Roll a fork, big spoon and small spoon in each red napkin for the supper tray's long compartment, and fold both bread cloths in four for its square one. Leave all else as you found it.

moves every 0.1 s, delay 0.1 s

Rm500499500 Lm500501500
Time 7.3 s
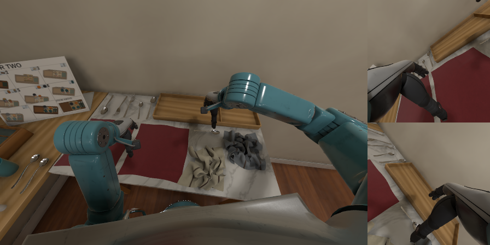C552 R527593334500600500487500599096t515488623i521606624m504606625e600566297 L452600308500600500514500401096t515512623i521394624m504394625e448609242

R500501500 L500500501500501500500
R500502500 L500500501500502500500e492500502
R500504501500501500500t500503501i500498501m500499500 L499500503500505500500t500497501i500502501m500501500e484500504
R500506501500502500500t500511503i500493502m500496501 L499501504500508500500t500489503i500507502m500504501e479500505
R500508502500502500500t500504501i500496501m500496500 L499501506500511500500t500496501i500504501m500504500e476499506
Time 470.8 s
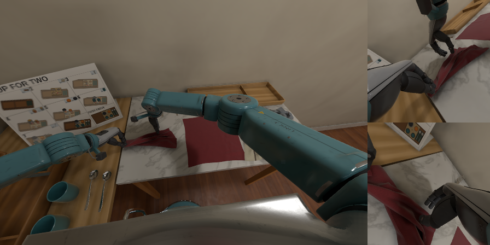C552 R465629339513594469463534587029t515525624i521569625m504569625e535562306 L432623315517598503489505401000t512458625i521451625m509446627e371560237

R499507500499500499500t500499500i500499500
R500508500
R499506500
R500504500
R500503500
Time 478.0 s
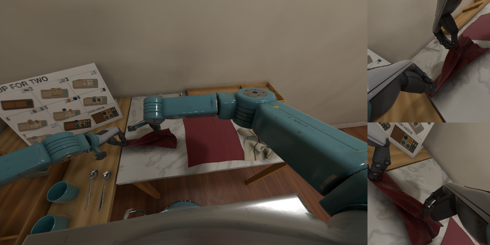C552 R468620330504599485469516594000t516545622i523555625m503550623e547559311 L432623315517598503489505401000t512458625i521451625m509446627e371560237

R504502487505501505500 L501501499
R504502487505500505500
R503501488505500505500 L500501499
R503502490504500505500 L500501499
R501501492503500503500
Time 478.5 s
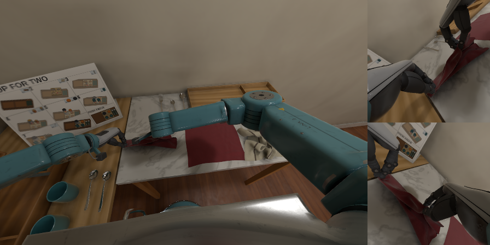C552 R470620324493600495469503595000t516545622i523555625m503550623e554562311 L432623314517598503489505401000t512458625i521451625m509446627e371560237

R501501496502500502500
R500500498
hold
hold
hold
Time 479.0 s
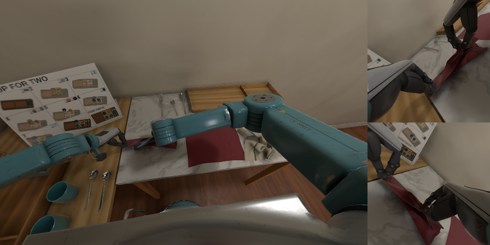C552 R470620322490599498469499595000t516545622i523555625m503550623e555564310 L432623314517598503489505401000t512458625i521451625m509446627e371560237

hold
R500501499501500500500 L500500499501500500500
R501502498503500501500 L501501498502500500500
R501504495504501501500 L500503496504500501500
R501505494506501502500e499503498 L500504495506499501500
R501506492507501502500 L500505493508498501500
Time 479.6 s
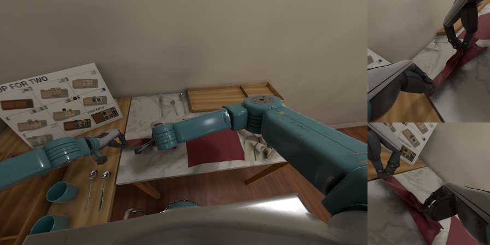C552 R470621321488599503470494595000t516545622i523555625m503550623e555565310 L432624313517598507489509401000t512458625i521451625m509446627e371560236

R502506491508501502500 L501505492508498501500
R501507490508501502500 L501506492508499501500
R501507491509501503500 L502506493508499501500
R501508492508501502500 L502506493508499501500
R501508492507501501500 L501506493508498501500
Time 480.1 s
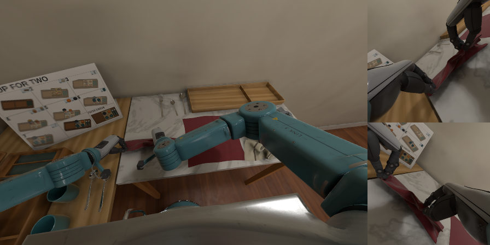C552 R471625317484597518472478594000t516545622i523555625m503550623e554569308 L433627310514597522491523403000t512458625i521451625m509446627e371563230

R501508493506501501500 L501506494507498501500
R501509494506501501500 L501507495506499501500
R501509495506501501500 L501507495506499501500
R500508495506501501500 L500507494506499500500e501504494
R500507494506501501500 L500506495505499500500
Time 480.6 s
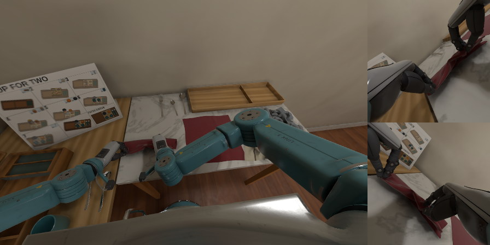C552 R471629314483594529474467591000t516545622i523555625m503550623e552574305 L433630307512593534493535407000t512458625i521451625m509446627e372567225

R500506495505501501500e494504497 L500505496504499501500
R501505497503500500500 L501504497503499501500
R500503499502500500500 L501503498502500500500
R500502499
L500500500501500500500
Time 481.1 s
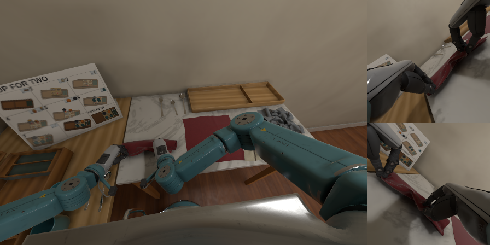C552 R471632312482592535475461589000t516545622i523555625m503550623e550576303 L433632306511591539493540409000t512458625i521451625m509446627e373569223

hold
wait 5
R501500500
hold
R502501500 L500501499
R504501500
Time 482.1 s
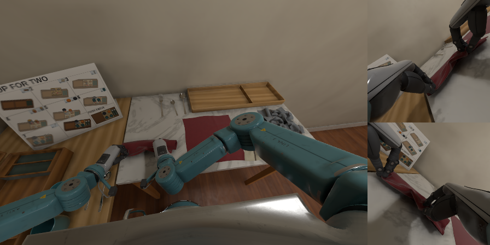C552 R472632312482592535475461589000t516545622i523555625m503550623e550577303 L433632306511591540493541409000t512458625i521451625m509446627e373569223

R505502499 L500501499
R505502499
R505501500 L500501500
R504501500 L500501500
R503501500 L500501499
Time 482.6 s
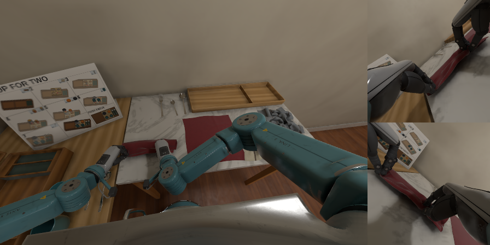C552 R474632312482592535475461589000t516545622i523555625m503550623e552577303 L433633306511591540493541409000t512458625i521451625m509446627e373569223

hold
hold
hold
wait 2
R500500499i496478490 Lt507460480i497522488m496515492
Rt502518491i497484493m501497499 L500500499t506471488i498515493m496511494
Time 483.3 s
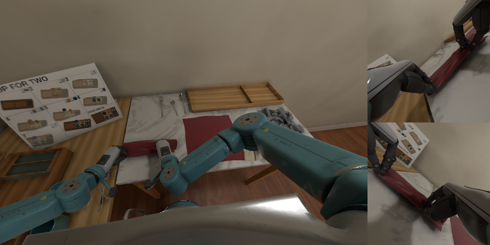C552 R475633312482592535475461589000t516545622i523554625m503550623e553577303 L433633305511591540493541409000t512458625i521451625m509446627e373569223

R500500498t500502499i498496498m501504501 Lt504487495i499505497m496507496
R501500498t499491502i498504500m501509503 L500500498t503504499i499492501m496498499
R501500498m500508502 L500500498t504500499i499497501m498502499
R501499498t500487502i499507501m500509502 L500499498t505505499i500491501m498497499
R501497498t500494501i500504501m500503501 L500497497t503503499i500496499m499498499
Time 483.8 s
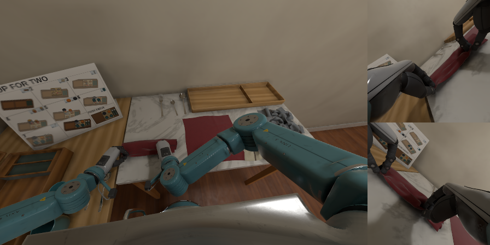C552 R475633311482592535475461589006t515537624i521558625m504558625e553577303 L433633304511591540493541409000t514459625i521446626m505446626e373569222

R501495497t500495500i500504500m500504500 L499495496t501509499i500491499m500492500
R502493497t500499500m500501500 L499493496t500503500i500498499m500498500
R503492497t500497500i500503500m500503500 L499492497499500500500t499507500i500494500m500494500
R504491499498500500500i500502500m500502500 L499491499498499500500t499504501i500497500m500496500
R506490502496501500500t500497500i500503500m500503500e507491506 L498490503496498499500t499505500i500495500m500494500
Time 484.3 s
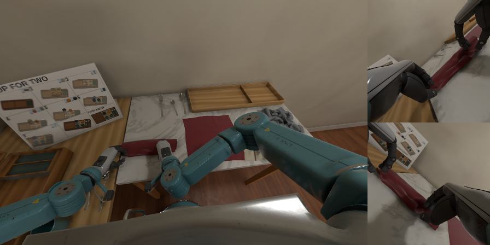C552 R476629309482592535475461589018t515531625i521563626m504563626e554577303 L433630303511591539494540409013t516467624i521439625m504440625e372566222

R509488505494501500500 L498488506494498498500
R511487509491501500500t500498500i500503500m500502500 L498486510491497498500t500503500i500497500m500496500
R513486511489501501500t500498500m500502500 L498486513489496497500t500503500i500497500m500497500
R515486512489501501500t500497500i500502500m500502500 L498485514489496497500t500503500i500497500m500497500
R515486512489501500500i500502500m500502500 L498486514489496497500t500503500i500497500m500497500
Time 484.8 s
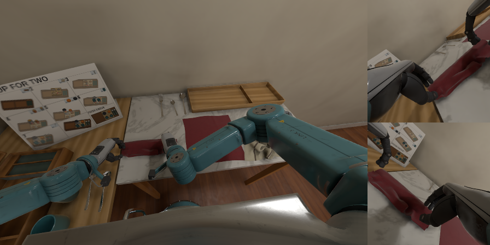C552 R482623313482596521477475594024t515527625i521567625m504567626e561571307 L432623307513596526500526404024t515472624i521434625m504433625e371562226

R513486511490501500500i500502500m500502500 L499487512490496497500
R510488509492501501500t501498500 L499489510491497498500t500502500
R507492507494501501500e511489503 L499492507494498499500
R505496504496501500500 L499495505496499499500
R503498502 L500498502
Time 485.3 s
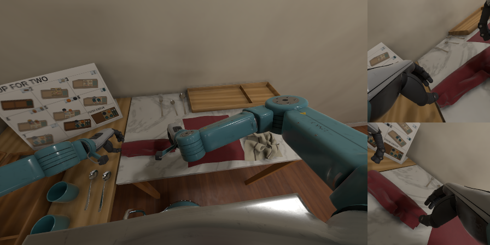C552 R487617317481598507479489597030t515524625i521569625m504569626e571565309 L431618312516598512506512401029t515475624i521431625m504431625e371561233

hold
hold
Rt500501500 Lt500501500i500499500m500499500
R499502501500500499500t500499500i500501500m500501500 L500501501500499501500
R500503502499501498500t500498500i500502500m500502500 L499503503499499502500t500503500i500497500m500498500
R501506504498502496500i500502500m500502500 L499506505498498503500
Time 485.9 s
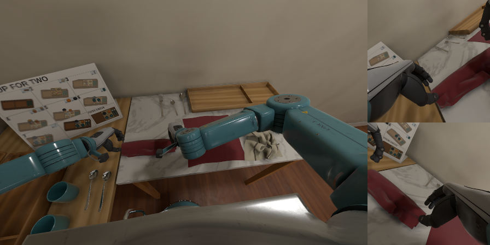C552 R488617318483598506479490597030t515524625i521569625m504569626e572564309 L431618312515598511507510401031t515476624i521430625m504430625e371561234

R501508506498502495500i500502500m500502500 L499508507497498504500t501503500i500497500m500497500
R501510507498503494500t500497500i500503500m500503500 L500509509496497505500t501503500i500497500m500497500
R501511507497503493500t500498500i500502500m500502500 L499510510495497506500t500503500i500497500m500497500
R500511508497503493500t500496500i500503500m500503500 L499512509495497507500t500504500i500497500m500496500
R501511507498503493500t500498500i500501500 L499512508496497506500i500497500
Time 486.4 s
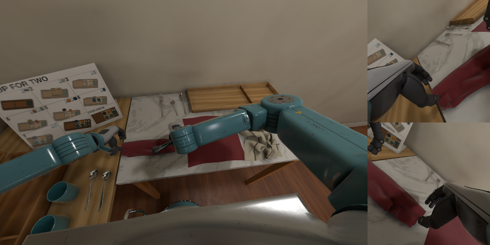C552 R489622321493600502483497599037t515521625i521573626m504573626e568564310 L430622316506600505511504401040t515480624i521426625m504426625e374567240

R501511505498502495500t500497500i500502500m500503500 L500511506497498504500t500503500
R500510503499501497500i500502500 L500510505498499503500m500499500
R500509502 L500510502
R500510501e498501500 L500509501
R501510500 L500509500
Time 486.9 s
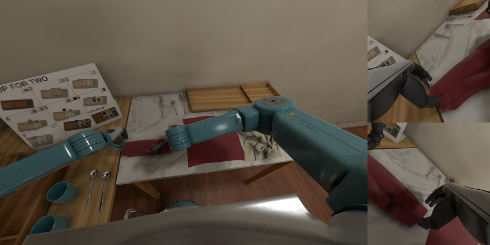C552 R489628323500600500486500599043t515518625i521576626m504576626e564566309 L430628318500600500513500401046t515484624i521423625m504423625e378572245

R500509499 L500510500
R500509500 L500510500
R500510500 L500509500
R500509500 L500508500
R500507500 L500507500
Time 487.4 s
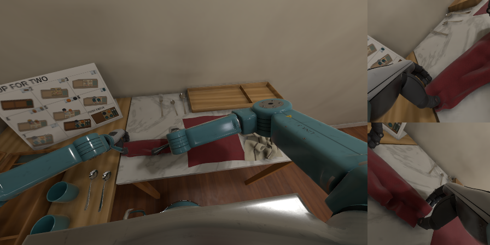C552 R489633323500600500486500599043t515518625i521576626m504576626e564567309 L430633318500600500513500401046t515484624i521423625m504423625e379573244

R500505500 L500506500
R500503500
hold
hold
R499500500t500501500i500499500m500499500 L500501500t500498500i500502500m500502500e499498502
Rt500507499i500496499m500497499 Lt501491500i500505500m500503500e499498502
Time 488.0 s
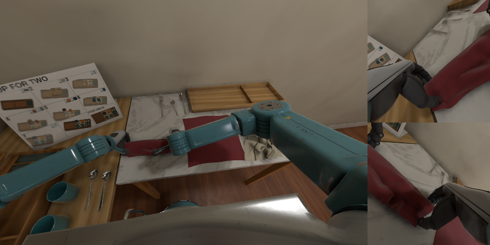C552 R489635323500600500486500599043t515518625i521576626m504576626e564569308 L430635318500600501513501401046t515484624i521423625m504423625e380575244

R499500500t500503500i500497500 Lt502479496i500513498m500507498
R499500500t501507499i500495499m500497499 Lt503467491i499520495m500511497
Rt501517496i500489498m500494499 Li499517495m500511497
Rt500502500i500497500m500496500 Lt500490497i500508498m500507499
R499500499t500503500i500498500m500499500 Lt499503502i500501501m500503501
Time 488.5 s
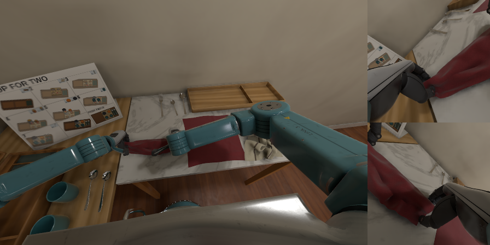C552 R489635323500600500486500599029t516527623i521569624m504572625e563569308 L430635318500600501513500401004t517456618i520440622m504434623e379574244

Rt501508498i500494499m500496499 Lt499505503i500500502m500500502
R499500500t502521493i499486496m501493498 Lt499507503i500498501m500499501
R499500500t502521493i499486496m501492498 Lt499512504i500494502m500496502
Rt501511497i500492498 Lt499514503i501492502m500495501
Rt500500501i500498501m500498501 Lt499512502i501493501
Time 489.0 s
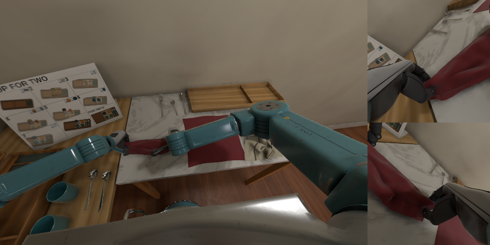C552 R488635323500600500486500599003t517543619i520558622m505564623e563569308 L430635318500600501513501401012t516464622i521438624m504435624e379574244

Rt500497502i500499501
Rt499496502 Lt500505501i500498500
Rt499495502i500500501
Ri500501501m500500501 Lt500500501i500501501m500502501
Rt500495502i500503501m500501501 Lt501494499i500502500m500501500
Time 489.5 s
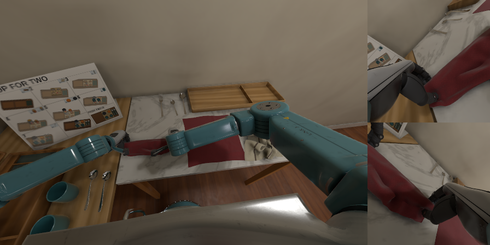C552 R488635323500600500486500599005t516540622i521558624m505562624e563569308 L430635319500600501513501401030t515475624i521431625m504431625e379574244

Rt500493502i500505501m500502501 Lt502484497i499509498m500504499
Rt500491502i500506501m499503501 Lt502477493i499513496m500507497
Lt501486496i500509498m500505499
Rt499495500m500502500 Lt500497500i500502500
Rt499497500 Lt499504502i500498501
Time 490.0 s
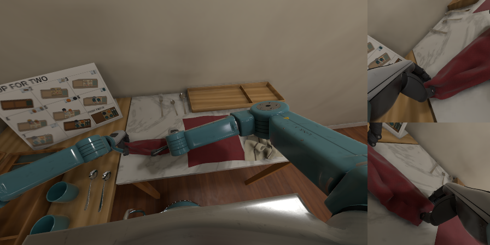C552 R488635323500600500486500599019t516530624i521564626m504564625e563569308 L430635318500600501513500401003t517458620i521441623m504438623e379574244

Lt499505502
Rt500501500i500499500 Lm500500501
Rt501507499i500495499m500498500 Lt500504501i500499501
Rt501513497i500491498m500496499 Lt500507502i500497501m500498501
Rt502517495i500489496m500494498 Lt500508502i500497501
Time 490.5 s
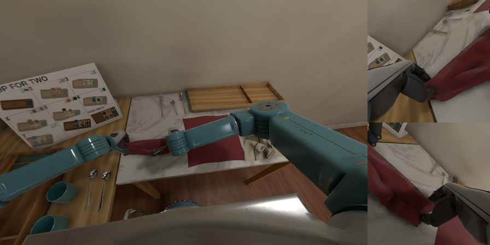C552 R488635323500600500486500599017t515531624i521562625m504564625e563569308 L430635318500600501513501401011t516464623i521438625m504437625e379574244

Rt501516495i500490497m500494498 Lt500504501i500499500m500500501
Rt501513495i500491497m500495498 Lt500503501m500501500
Rt502515494i499489496m500495498 Lt500499501i500502501m500503500
Rt503520491i499485494m500494498 Lt500496499i500502500m500502499
Rt503518492 Lt501484495i500509497m500506498
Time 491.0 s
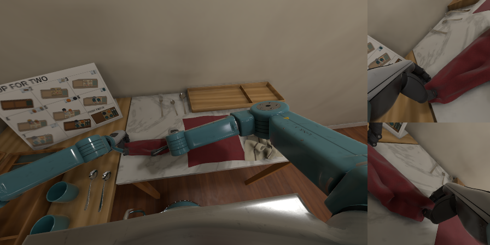C552 R488635323500600500486500599000t515543621i521556624m504557622e563569308 L430635319500600501513501401016t515468624i521437625m504437625e379574244

Rt503515494i499486495m500497500 Lt502475490i500516494m501509496
Rt502510496i499488496 Lt502483494i500511496m501507498
Rm500498500 Lt501485494i499510496m500505498
Rt502510496 Lt502481492i499513495m500507498
Rt502514495i498487495m500497499 Lt502478489i499515493m500508496
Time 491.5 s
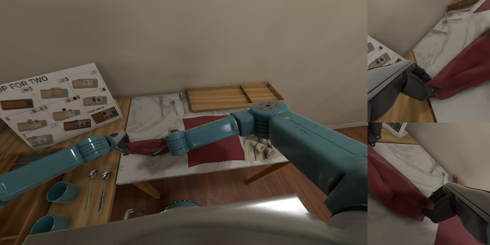C552 R488635323500600500486500599000t515543621i522556625m504554623e563569308 L430635318500600501513501401001t516458622i521442624m504442624e379574244

Rt504523488i498480491m500494497 Lt503475487i499517492m501509496
Rt504525487i498479490m500493497 Lt503475487i499518492m501510496
Rt505525487 Lt503475487
Ri501478490m501493497 Lt503474487i499519492
Rt505526487i500478490 Lm500510495
Rm501493497 Lt502473486
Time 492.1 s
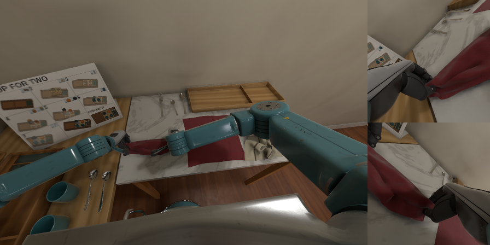C552 R488635323500600500486500599000t514544622i521556625m504553623e563569308 L430635318500600501513501401000t518458622i523443624m505443625e379574244

Rt505526486i499477489 Li496520491m500511495
Rm501492496
Li495519492
Lt502472486i491514494
hold
Lm500511495
